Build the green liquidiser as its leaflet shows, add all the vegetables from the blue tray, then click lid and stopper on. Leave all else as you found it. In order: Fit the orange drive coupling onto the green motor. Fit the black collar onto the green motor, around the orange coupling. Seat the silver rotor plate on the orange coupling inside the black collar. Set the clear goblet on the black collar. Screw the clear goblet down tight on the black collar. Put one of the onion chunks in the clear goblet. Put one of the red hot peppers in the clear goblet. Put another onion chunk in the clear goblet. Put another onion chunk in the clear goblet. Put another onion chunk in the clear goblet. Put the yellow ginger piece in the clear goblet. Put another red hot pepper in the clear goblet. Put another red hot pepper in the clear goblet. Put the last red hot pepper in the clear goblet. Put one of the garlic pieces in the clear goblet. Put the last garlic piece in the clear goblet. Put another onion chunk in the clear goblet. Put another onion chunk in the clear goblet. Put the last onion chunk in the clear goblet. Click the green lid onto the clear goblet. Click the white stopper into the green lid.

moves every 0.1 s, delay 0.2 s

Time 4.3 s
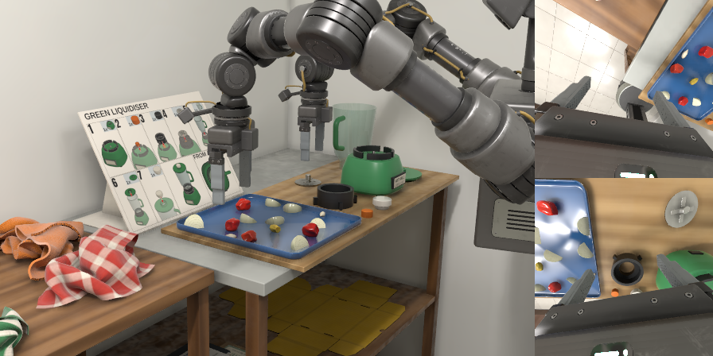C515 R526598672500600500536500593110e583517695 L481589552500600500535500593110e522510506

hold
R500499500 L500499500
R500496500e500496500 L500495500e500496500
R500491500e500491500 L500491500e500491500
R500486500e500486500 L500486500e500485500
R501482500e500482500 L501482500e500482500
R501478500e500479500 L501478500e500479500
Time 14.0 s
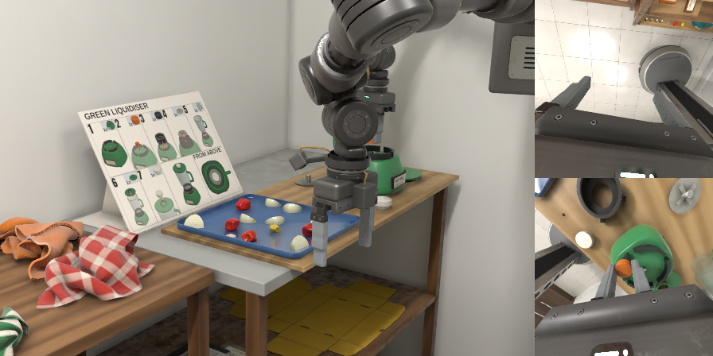C515 R566592688500600499451501587027e602490726 L527600509499600500568501573110e528500457

R502510511
hold
hold
hold
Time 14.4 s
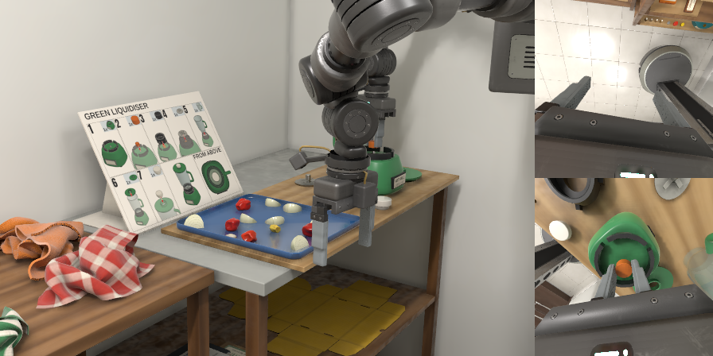C515 R569598699500600499451501587027e609494729 L527600509499600500568501573110e528500457

hold
R501502500
R501505500
R501508500
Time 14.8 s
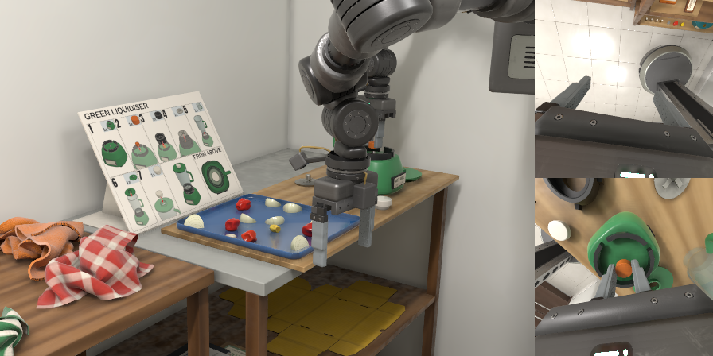C515 R569598699500600500451500587027e609494729 L527600509499600500568501573110e528500457

R500510500
R500510499
R500509500
R501509500
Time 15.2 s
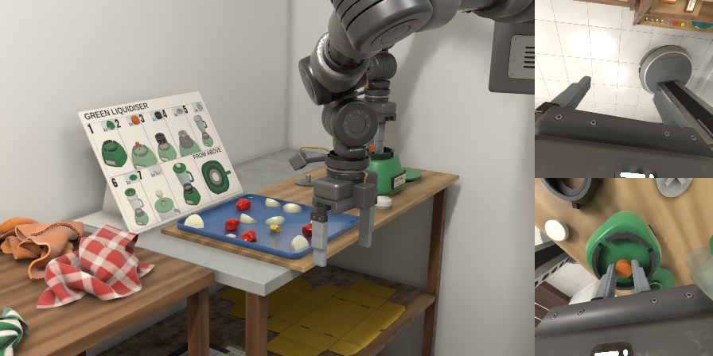C515 R569601699500600500451500587027e609496729 L527600509499600500568501573110e528500457

R501510500500500500500
R501512500
R501513500
R501510500
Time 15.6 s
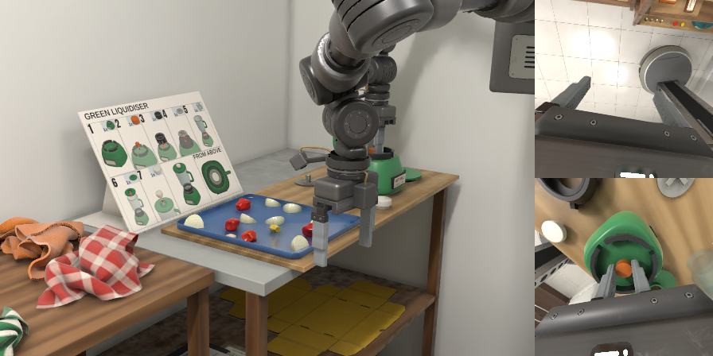C515 R569603699499600500451500587027e608498729 L528600509499600500568501573110e527500457

hold
hold
hold
R501504500
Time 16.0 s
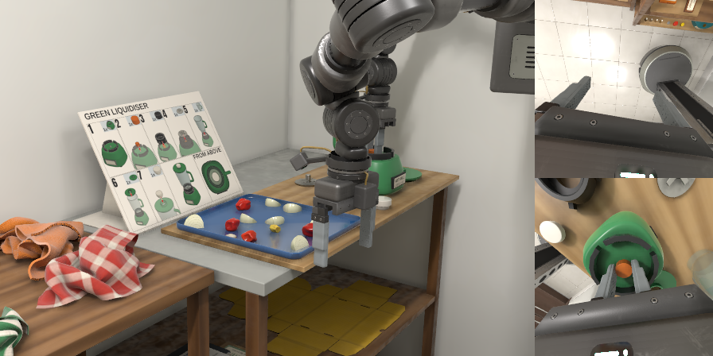C515 R569604699499600500451499587027e608498729 L528600509499600500568501573110e527500457

R501499500
R501498500
hold
hold
hold
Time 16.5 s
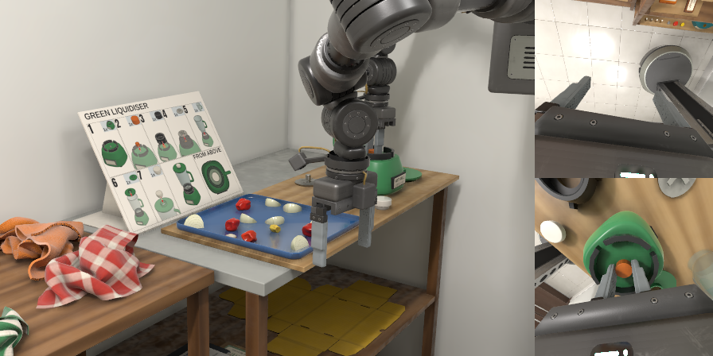C515 R569604699500600500451500587027e609498729 L527600509500600500568501573110e528500457

hold
R501499500500500500514
hold
R501500500
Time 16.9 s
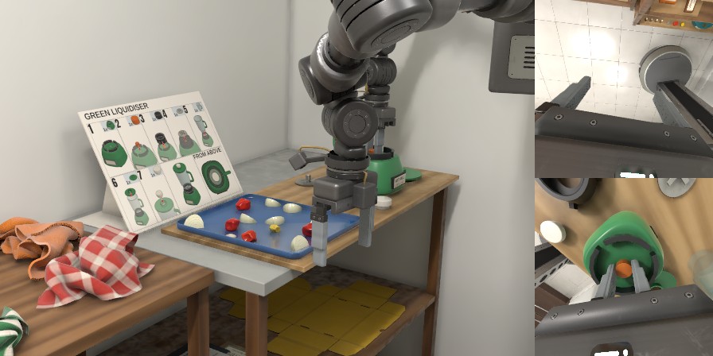C515 R569604699500600500451500587027e609498729 L527600509499600500568501573110e528500457

R500498499
R499489498
R495479495500498500500
R485478483500494500500e481486493
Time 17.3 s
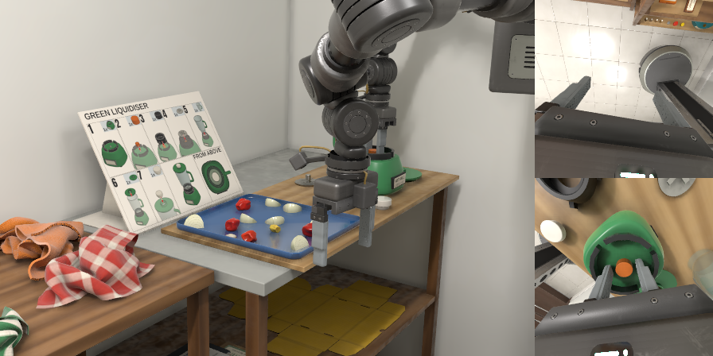C515 R569603699500600500451500587041e609498729 L527600509499600500568501573110e528500457

R474484468500490500500e463487482
R465493459500487500500
R463500456500486499540
R464510458500485499540
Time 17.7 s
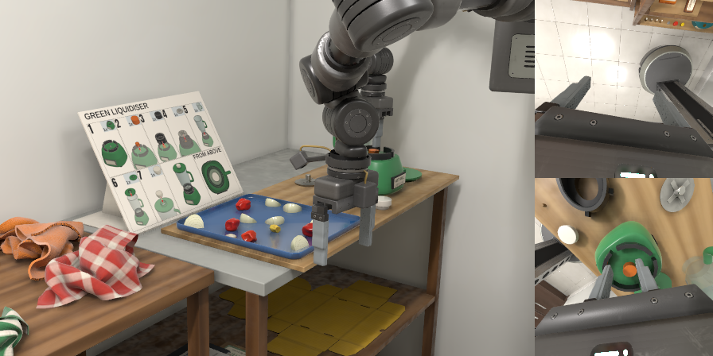C515 R564596692499600500445500583041e602493726 L528600509499600500568501573110e527500457

R466518460500485500540
R471528465500485501540
R476532470500487501540
R483530478500490501531e477520474
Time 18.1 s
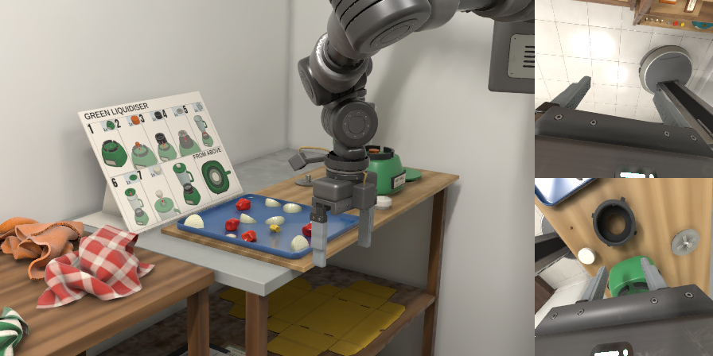C515 R549599675501600500429501570065e583496713 L527600509499600500568501573110e527500457

R488523486500493501500
R494512494500496500500
R498504498500498500500
hold
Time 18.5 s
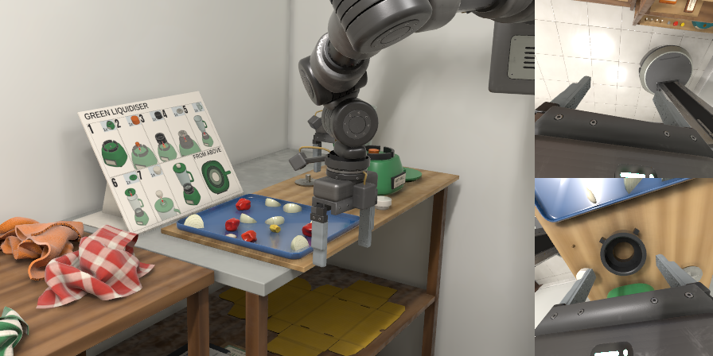C515 R541610666500600500419500559110e573504703 L527601509499600500568501573110e528500457

hold
hold
hold
hold
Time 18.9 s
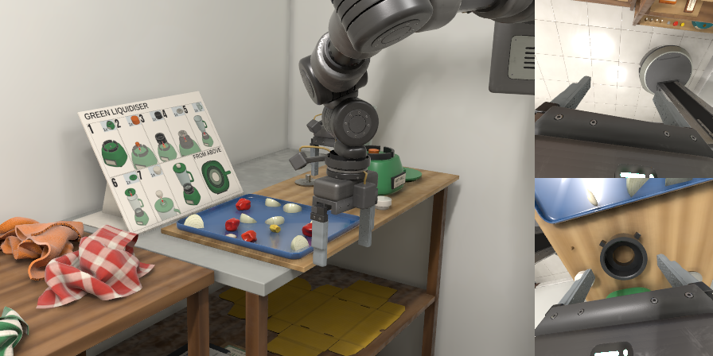C515 R541612665500600500418500557110e572505702 L527600509499600500568501573110e528500457

R501511500
R502522501
R502527501
R500524501
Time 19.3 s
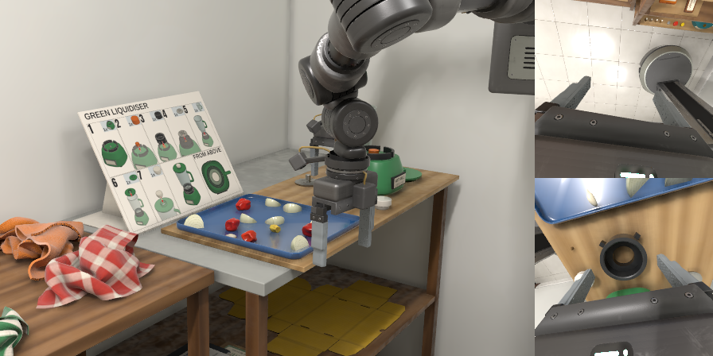C515 R540613665500600500418500557110e572506702 L527600509499600500568501573110e528500457

R500515500
hold
hold
R501500500500500500467
